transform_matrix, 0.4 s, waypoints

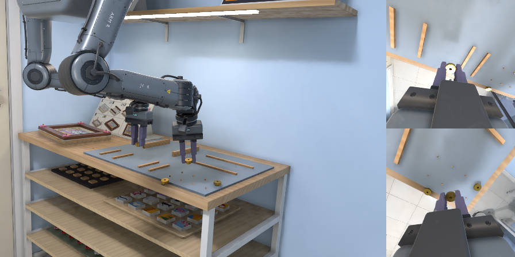R 265 -273 93, 19 3 -98, 69 -71 11, 23. L 291 5 90, -1 0 -100, 24 -97 0, 23. Base. Camera -590 -1002 402, 75 63 -18, 65 -76 6
right matrix: 0.698 0.691 0.188 0.265 0.699 -0.714 0.033 -0.273 0.157 0.109 -0.982 0.093; gripper: 0.023
left matrix: 0.970 0.244 -0.005 0.291 0.244 -0.970 0.001 0.005 -0.005 -0.002 -1.000 0.090; gripper: 0.023
base: 0.000 0.000 0.000

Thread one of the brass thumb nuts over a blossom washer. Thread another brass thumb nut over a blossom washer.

right matrix: 0.697 0.692 0.189 0.266 0.699 -0.714 0.033 -0.273 0.157 0.109 -0.981 0.094; gripper: 0.000
left matrix: 0.970 0.243 -0.005 0.291 0.243 -0.970 0.002 0.006 -0.004 -0.003 -1.000 0.090; gripper: 0.000
base: 0.065 0.063 0.218
